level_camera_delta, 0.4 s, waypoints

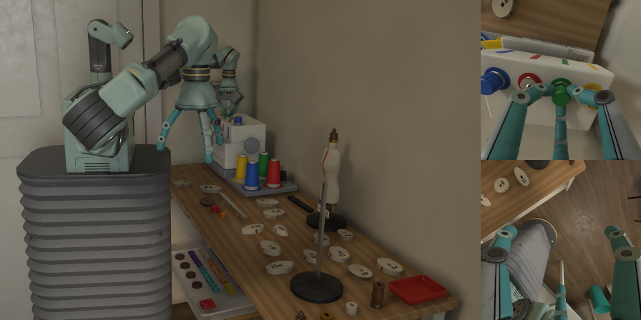R -90 298 1062, 0 100 0, -60 0 -80, 142, tips 0 -82 147, 71 41 147, -71 41 147. L -41 432 2119, 0 100 -1, -89 0 46, 22, tips 0 19 147, 16 -9 146, -17 -10 146. Base. Camera 696, 1 29 96, 100 -3 0

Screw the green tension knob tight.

R501500500t500500500i500500500m500500500 L501500500499621499485t500484492i481510489m519512489 B500500500
